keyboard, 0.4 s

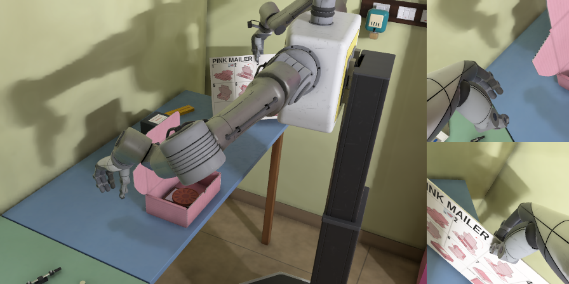R 222 750 2031, 3 98 -19, -20 19 96, 0, tips 17 44 134, 22 58 136, 6 55 135, -11 53 129. L -256 837 1132, 0 100 0, 75 0 -67, 40, tips 14 -22 134, 25 -79 136, 6 -79 135, -11 -80 131. Base. Camera 1051, 2 51 86, 100 -3 0

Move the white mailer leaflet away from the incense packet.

R> d12 f4 w21 e13 thumb -1 0 0
